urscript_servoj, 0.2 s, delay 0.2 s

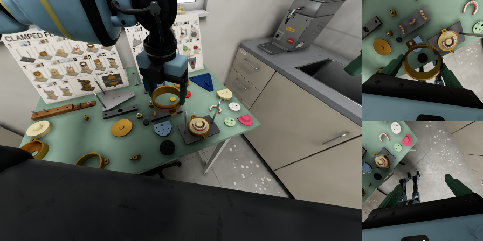R joints 10 136 35 105 137 -91 35, 395 -308 1234, 0 0 -100, 0 -100 0, 110. L joints 139 28 -100 106 -68 87 63, 436 93 1087, 0 1 -100, -22 -97 -1, 92. Torso joints 438. Base. Head 8 54. Camera 169 10 1340, 58 8 -81, 14 -99 0
servoj([0.1820, 2.3776, 0.6102, 1.8347, 2.3961, -1.5874, 0.6189]) # right
rq_move(0) # right
servoj([2.4178, 0.4891, -1.7382, 1.8557, -1.1826, 1.5169, 1.0963]) # left
rq_move(42) # left
set_torso([0.438])
set_base([0.000, 0.000, 0.0000])
set_head([0.1407, 0.9408])

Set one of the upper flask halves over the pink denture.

servoj([0.1821, 2.3778, 0.6109, 1.8347, 2.3971, -1.5872, 0.6194]) # right
servoj([2.3991, 0.2073, -1.7253, 1.5891, -1.1574, 1.5089, 1.1006]) # left
rq_move(65) # left
set_base([0.000, 0.000, 0.0001])
set_head([0.1379, 0.9404])
